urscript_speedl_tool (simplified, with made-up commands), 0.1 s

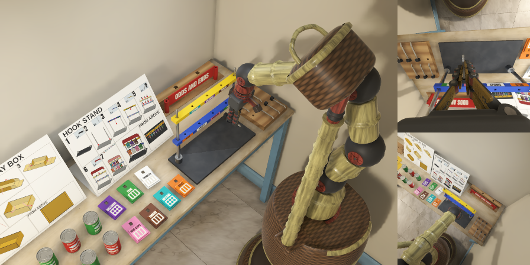R 155 1311 1136, -9 99 14, -70 4 -72, 5. Base. Camera 1481, 1 78 63, 100 -1 0

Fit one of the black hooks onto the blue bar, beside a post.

speedl(in_tool([-0.041, 0.207, -0.104, 0.11, -0.11, -0.05]), a=5)
rq_move(254)
set_base([0.000, 0.000, 0.00])
